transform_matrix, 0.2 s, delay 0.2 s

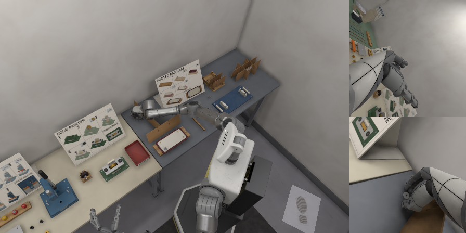R 804 -314 16, 0 0 -100, 100 9 0, 30, tips 15 27 134, 25 73 135, 7 74 136, -11 43 72. L 508 452 488, 57 -81 17, -82 -57 2, 104, tips 9 10 133, 25 -112 135, 7 -113 135, -11 -113 131. Base. Camera 146 596 1735, 19 -51 -84, -91 -41 4
right matrix: -0.091 0.996 0.004 0.804 0.996 0.091 -0.002 -0.314 -0.002 0.003 -1.000 0.016; gripper: 0.030; thumb: 0.015 0.027 0.134; index: 0.025 0.073 0.135; middle: 0.007 0.074 0.136; ring: -0.011 0.043 0.072
left matrix: -0.083 -0.821 0.565 0.508 0.155 -0.571 -0.806 0.452 0.984 0.021 0.174 0.488; gripper: 0.104; thumb: 0.009 0.010 0.133; index: 0.025 -0.112 0.135; middle: 0.007 -0.113 0.135; ring: -0.011 -0.113 0.131
base: 0.000 0.000 0.000

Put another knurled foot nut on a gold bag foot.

right matrix: -0.091 0.996 0.004 0.804 0.996 0.091 -0.003 -0.314 -0.003 0.004 -1.000 0.016; gripper: 0.018; thumb: 0.016 0.034 0.134; index: 0.025 0.068 0.135; middle: 0.007 0.067 0.136
left matrix: -0.083 -0.821 0.565 0.508 0.154 -0.571 -0.807 0.452 0.985 0.020 0.173 0.488
